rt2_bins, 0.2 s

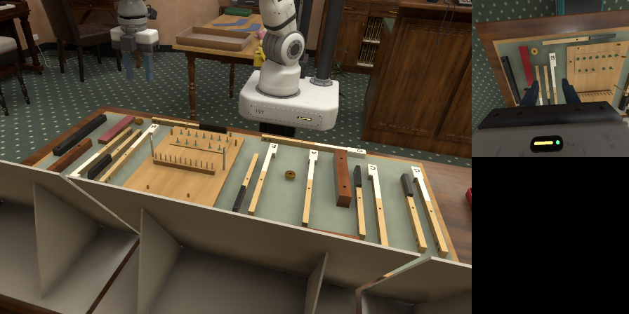R 438 -337 198, 0 1 -100, 0 100 1, 46. Base. Camera 1230 125 529, -81 -19 -55, -25 97 4

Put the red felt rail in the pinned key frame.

0 131 99 106 128 128 128 166 128 128 128
